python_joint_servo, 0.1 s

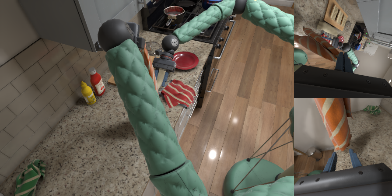R joints 98 40 -99 100 131 -40 -46, 820 8 674, 6 81 -59, 100 -7 0, 38. L joints 97 40 -64 86 120 -78 59, 853 120 969, 9 -76 -65, 8 -64 76, 2. Torso joints 717. Base. Camera 594 642 1366, 28 -58 -76, -94 -34 -8
right.servo_j([1.716, 0.705, -1.736, 1.737, 2.287, -0.690, -0.804])
right.gripper.move(0.038)
left.servo_j([1.693, 0.704, -1.122, 1.493, 2.097, -1.360, 1.027])
left.gripper.move(0.002)
torso.move(0.717)
base.move(0.000, 0.000, 0.000)

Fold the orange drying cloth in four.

right.servo_j([1.717, 0.705, -1.737, 1.738, 2.287, -0.689, -0.803])
left.servo_j([1.693, 0.704, -1.121, 1.493, 2.098, -1.359, 1.028])
left.gripper.move(0.000)
